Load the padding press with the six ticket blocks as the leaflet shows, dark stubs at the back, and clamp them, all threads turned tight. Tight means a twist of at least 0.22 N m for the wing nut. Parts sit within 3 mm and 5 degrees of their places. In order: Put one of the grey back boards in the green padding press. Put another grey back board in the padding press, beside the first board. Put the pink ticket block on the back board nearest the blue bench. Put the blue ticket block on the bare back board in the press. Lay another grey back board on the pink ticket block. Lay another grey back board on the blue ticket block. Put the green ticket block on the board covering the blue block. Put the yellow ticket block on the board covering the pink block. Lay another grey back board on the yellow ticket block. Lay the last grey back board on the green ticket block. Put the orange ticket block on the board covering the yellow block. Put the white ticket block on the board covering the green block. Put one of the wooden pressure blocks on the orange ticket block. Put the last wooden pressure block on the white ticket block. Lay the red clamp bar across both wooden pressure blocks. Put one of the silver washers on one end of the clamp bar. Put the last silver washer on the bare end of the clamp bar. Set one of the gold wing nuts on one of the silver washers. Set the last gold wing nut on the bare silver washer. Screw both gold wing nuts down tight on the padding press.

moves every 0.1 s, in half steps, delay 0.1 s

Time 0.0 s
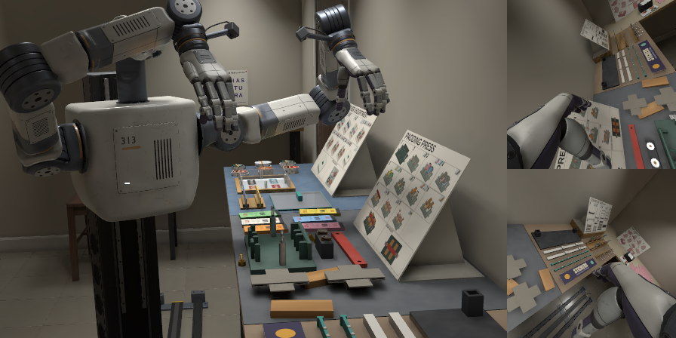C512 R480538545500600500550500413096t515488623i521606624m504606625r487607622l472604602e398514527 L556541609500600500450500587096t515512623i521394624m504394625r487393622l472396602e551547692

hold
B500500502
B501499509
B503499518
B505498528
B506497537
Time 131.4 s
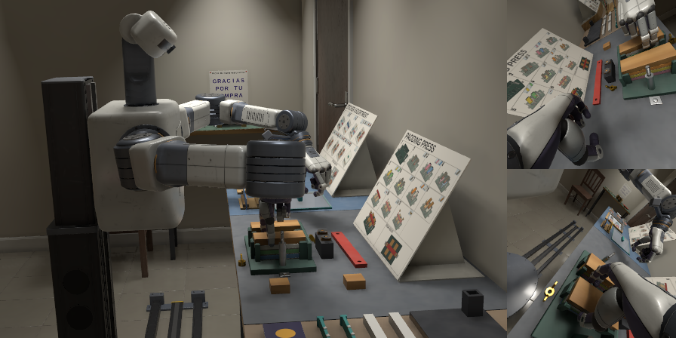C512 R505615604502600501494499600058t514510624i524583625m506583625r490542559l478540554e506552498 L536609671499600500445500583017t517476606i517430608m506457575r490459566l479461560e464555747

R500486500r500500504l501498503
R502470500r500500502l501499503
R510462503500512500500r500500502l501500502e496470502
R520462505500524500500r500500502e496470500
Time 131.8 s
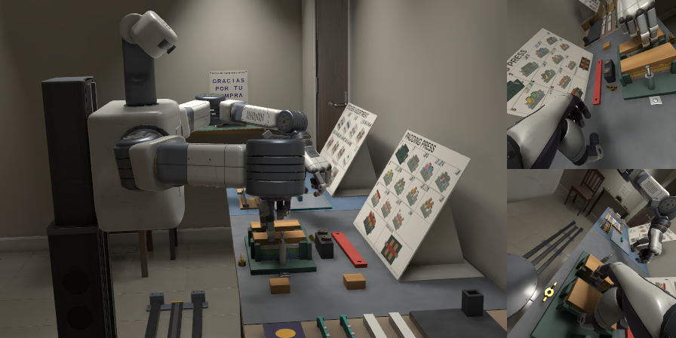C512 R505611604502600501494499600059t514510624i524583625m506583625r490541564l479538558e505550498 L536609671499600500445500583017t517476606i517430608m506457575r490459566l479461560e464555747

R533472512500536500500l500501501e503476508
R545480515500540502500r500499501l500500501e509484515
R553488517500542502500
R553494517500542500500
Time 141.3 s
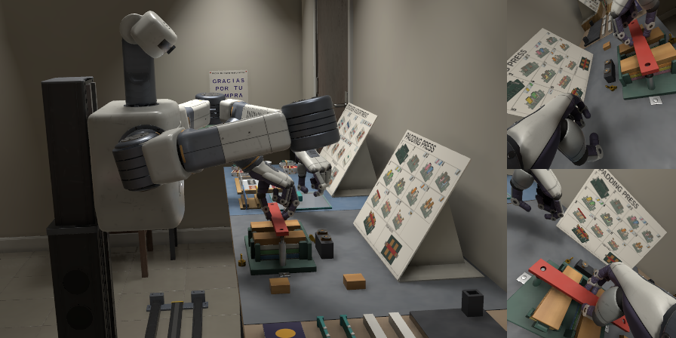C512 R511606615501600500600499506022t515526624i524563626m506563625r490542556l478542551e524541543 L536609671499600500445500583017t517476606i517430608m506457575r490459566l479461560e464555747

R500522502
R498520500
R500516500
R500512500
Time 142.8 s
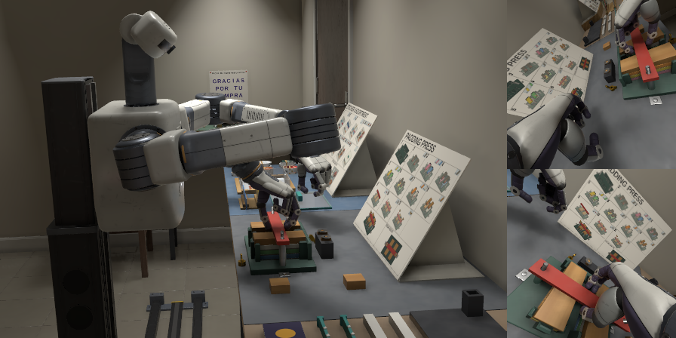C512 R511611615502600499600498506039t515518624i524572625m506572625r490541558l478541553e525544544 L536609671499600500445500583017t517476606i517430608m506457575r490459566l479461560e464555747

Rt500502500r500499504l501498503
R500492500r500500503l501499504 L501500492
R500478500r500500502l501499504 L501500478
R509468485500494500500r500500502l500501503 L503500452
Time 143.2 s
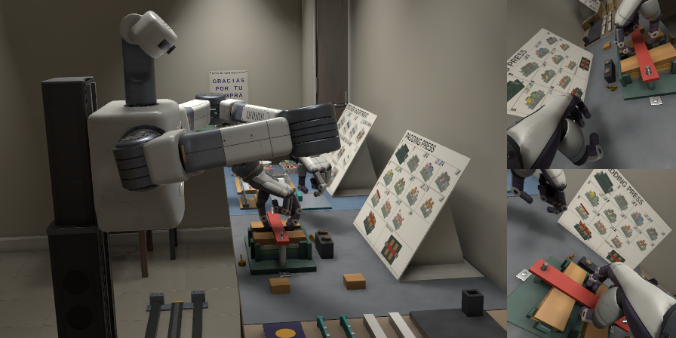C512 R511609615502600499600498506039t515520624i524574625m506574625r490540563l479539558e525543544 L536609670499600500445500583017t517476606i517430608m506457575r490459566l479461560e465554746

R527466460500482500500r500500502l500500502e478474410 L505500426
R547476431500470502500r500500502e459486353 L506500402
R560486412502462502500r500500502e435504320 L507500386
R566496402502458502500e412518312 L508500378
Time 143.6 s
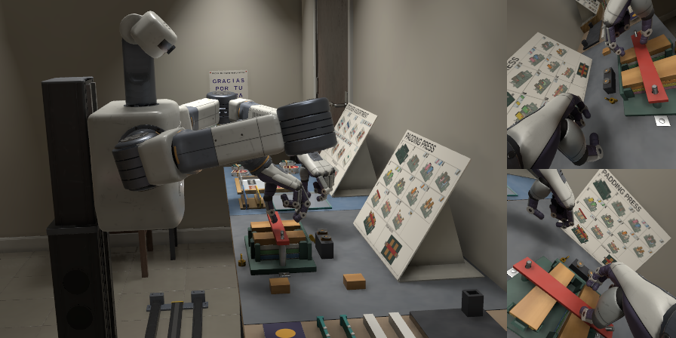C512 R518605605501600499598499522039t515520624i524574625m506574625r490540565l479539559e518541521 L537609653499600500445500583017t517476606i517430608m506457575r490459566l479461560e477553740

R569500400502456500500e393524323 L508500376
R566502402500456500500 L508502376
R568502400500456500500 L508504376e592488414
R566506404500458500500 L508510382e584492409
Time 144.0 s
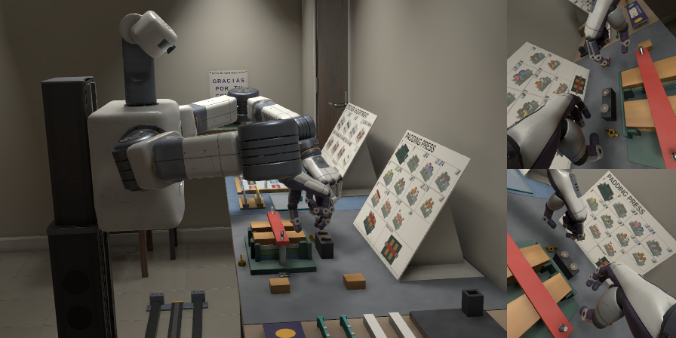C512 R530605586500600500588500548039t515520624i524574625m506574625r490540566l479539559e498545492 L539610630499600500445500583017t517476606i517430608m506457575r490459566l479461560e495550727

R562510410502460500500 L507514390e572494414
R549516429502468500500 L506518412
R533518452500476500500 L504522442
R520518473498486500500 L504520468
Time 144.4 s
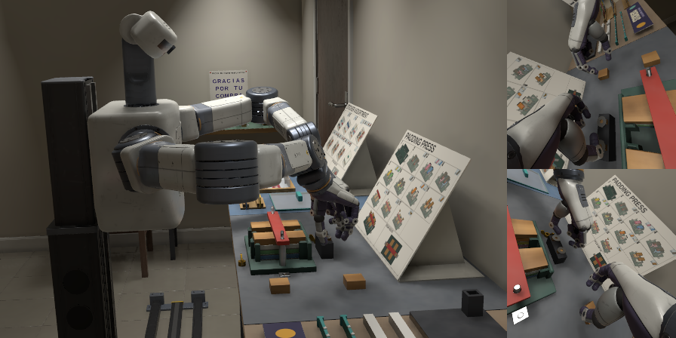C512 R540607572500600501575500566039t515520624i524574625m506574625r490540566l479539559e485550482 L540613613499600500444500583017t517476606i517430608m506457575r490459566l479461560e506550713

R509512491 L501516488
R502508498500498500500
hold
hold
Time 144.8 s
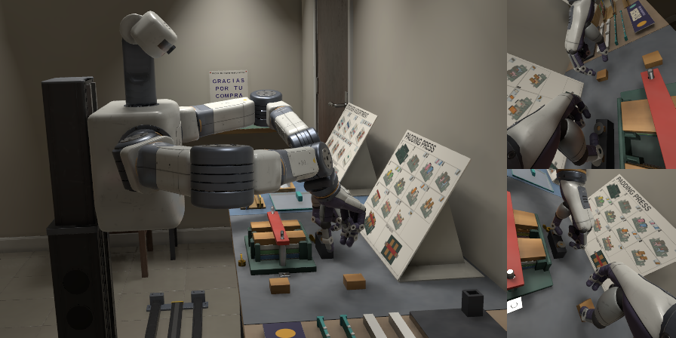C512 R541609571500600500573500568039t515520624i524574625m506574625r490540566l479539559e485551481 L540615611500600500444500583017t517476606i517430608m506457575r490459566l479461560e507551711

hold
Rt500499500i499501500m500499500
Rt500493502i498509502m499490495
Rt500481501i496521501m499478479
Rt500473499i493525499m499472461
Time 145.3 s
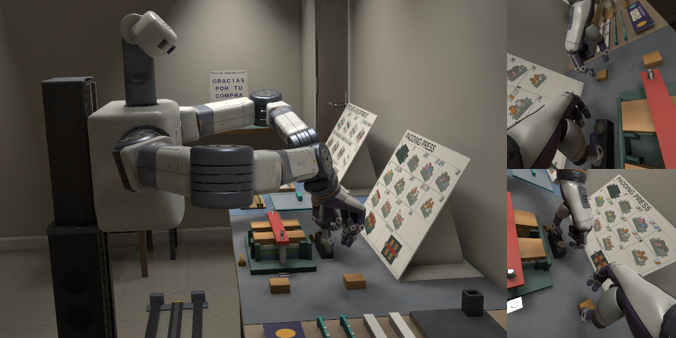C512 R541609571500600500573500568045t515513626i522583627m506562618r490540566l479539559e485551481 L540615611500600500444500583017t517476606i517430608m506457575r490459566l479461560e507551711

Rt500475497i494522496m500481457
Ri496513497m500494474
Ri498506498m501499488
Rm501500496
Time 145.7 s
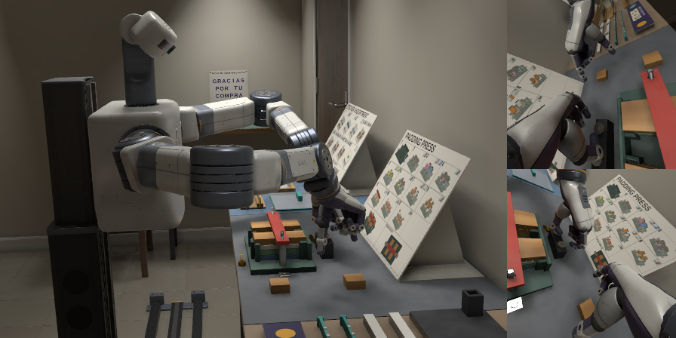C512 R541609571500600500573500568072t515488623i516606624m505544577r490540566l479539559e485551481 L540615611500600500444500583017t517476606i517430608m506457575r490459566l479461560e507551711

hold
Rt500506501i499494501 L500502500
Rt501517502i500482502m500500499 L500510500
Rt501517501i500483501 L500518498
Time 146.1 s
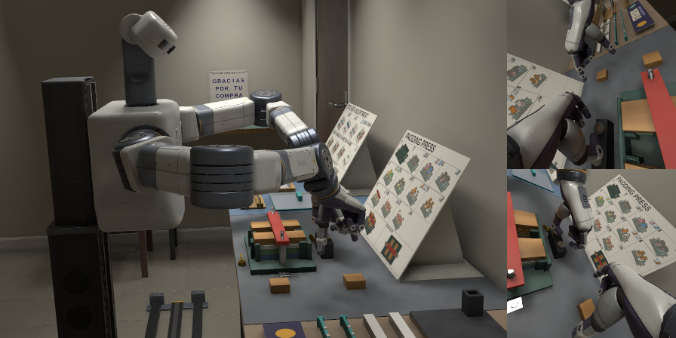C512 R541609571500600500573500568062t515494624i515598625m506544575r490540566l479539559e485551481 L540615611500600500444500583017t517476606i517430608m506457575r490459566l479461560e507552711

Rt500513500i500486500 L500524498502500498500
Rt500511500i500488500 L500524498
Rt500515500i500487500 L498520500
Rt500515500i500487500 L500512500
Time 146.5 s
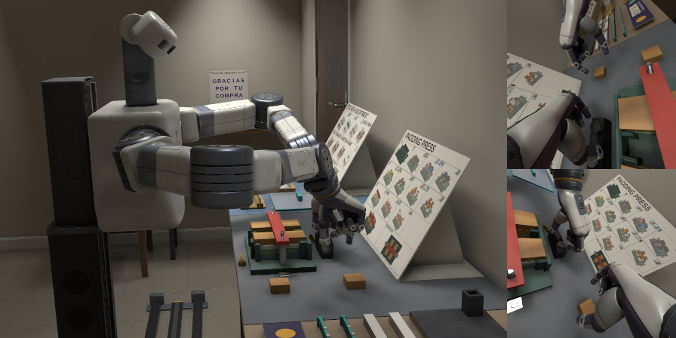C512 R541609571500600500573500568035t515512624i515579625m506544574r490540566l479539559e485551481 L540619611500600501444500583017t517476606i517430608m506457575r490459566l479461560e508554710

Rt500511500i500489500 L500506500
Rt500508500i500496500
Rt500501500i500496500 L500502500
Rt500503500
